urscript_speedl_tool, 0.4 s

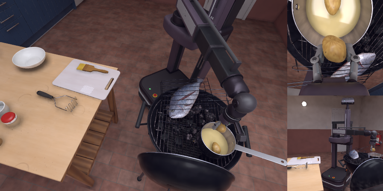R 381 628 297, 0 100 -1, -99 0 -17, 37. Camera 849, 5 81 59, 100 -6 0

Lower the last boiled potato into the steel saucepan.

speedl(in_tool([0.005, -0.006, -0.001, -0.02, -0.01, -0.02]), a=5)
rq_move(125)
